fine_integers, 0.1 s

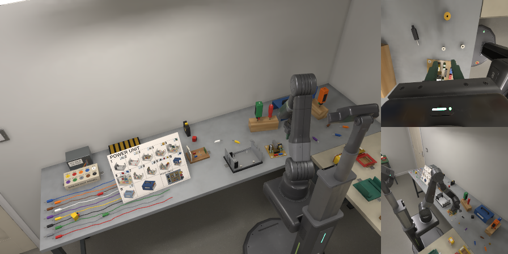R 370 -172 87, 1 1 -100, -100 -4 -1, 32. Base. Camera -722 775 1470, 71 -20 -67, -34 -94 -8
36974,-17163,8685,-22595,21683,24,3230,0,0,0

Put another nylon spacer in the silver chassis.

37149,-18797,7317,-22702,21679,14,3230,3,12,0
